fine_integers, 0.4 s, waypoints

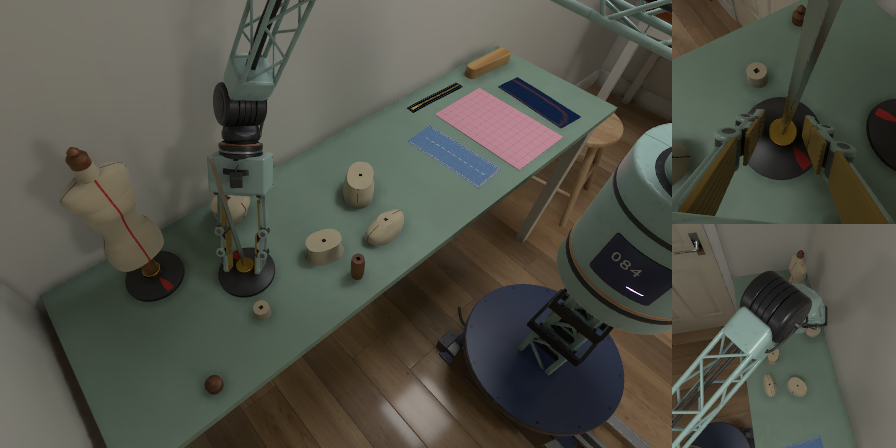R 671 -566 51, 39 40 -83, 71 -70 0, 57. Camera 838 -38 858, -39 -47 -80, -77 64 0
67112,-56649,5125,-25910,-10842,-7915,5712

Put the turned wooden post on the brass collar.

63937,-58999,7735,-25870,-10951,-7897,5713
